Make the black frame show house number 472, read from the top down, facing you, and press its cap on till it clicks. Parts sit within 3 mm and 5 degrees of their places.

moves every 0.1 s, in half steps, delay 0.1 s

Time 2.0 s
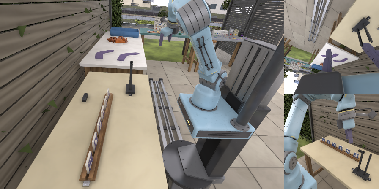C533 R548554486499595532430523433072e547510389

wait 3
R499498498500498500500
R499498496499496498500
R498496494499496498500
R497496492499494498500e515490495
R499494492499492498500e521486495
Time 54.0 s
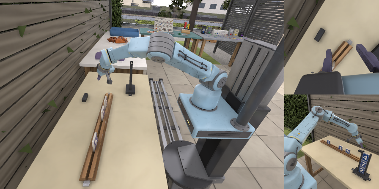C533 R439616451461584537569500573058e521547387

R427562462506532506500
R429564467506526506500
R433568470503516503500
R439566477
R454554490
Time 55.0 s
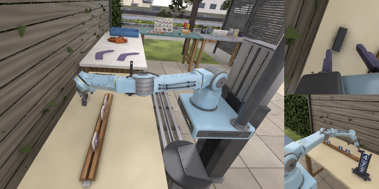C533 R416639441466581548581500558058e510584395

R499502503500500500496
R495510510
R489520518
R486528526
R486530526
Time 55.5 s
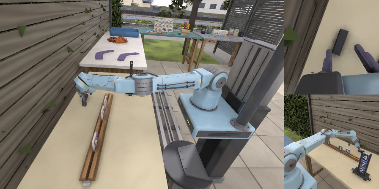C533 R413644446466581548581500558054e508587400

R490528520
R494522515
R498510507
R501504504
hold
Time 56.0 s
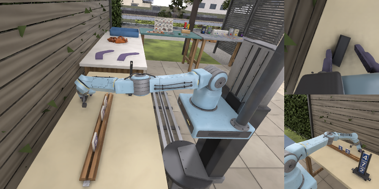C533 R412648448465581548581500558054e507591405

R500500500500500500460
hold
hold
hold
hold
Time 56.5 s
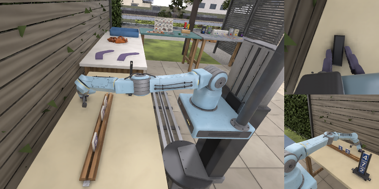C533 R412647448466581548581500558025e507591405

hold
hold
R498490501
R498474501
R500456500
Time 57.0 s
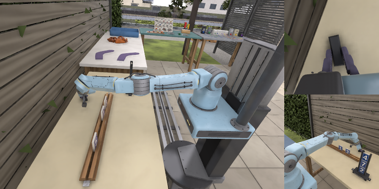C533 R412644448466581548581500558024e507589405

R500448500e501476491
R499456498
R500470500
R500484500
hold
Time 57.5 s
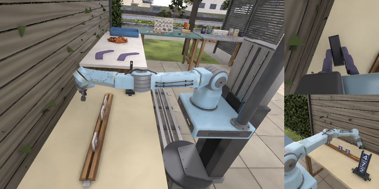C533 R412635448466581548581500558024e508584404

hold
hold
R505476502
R511452507502502499500
R528432514500508500500
R544424523500514500500
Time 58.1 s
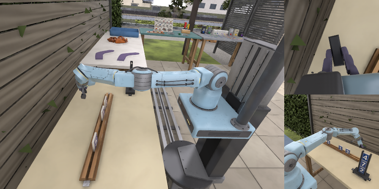C533 R415627450467581549583500556024e509577400

R559422530500518500500
R568428536500520500500
R573432540499522498500
R578434541501524497500e522456471
R580442542501526497500e519464476
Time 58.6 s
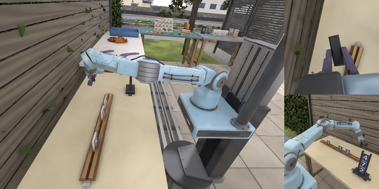C533 R431609458475581553591500542024e514562390

R583446543500526500500e519460481
R581446544500526500500e518460485
R583448545499526498500e516464490
R585452544499524498500
R586456546500522500500
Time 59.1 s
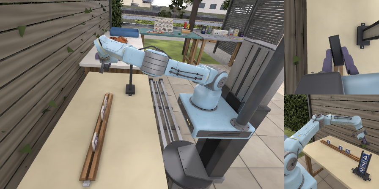C533 R456593471490581557598500517024e519551386

R588456546500522500500
R588460546499518498500
R586468546501512497500
R584476547502508499500e516468503
R570492537e511478502
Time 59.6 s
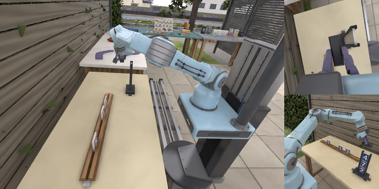C533 R480584484498581558600500504024e524540386

R552506527e508484504
R531518517e501496502
R518524511
R508516504
R503506501
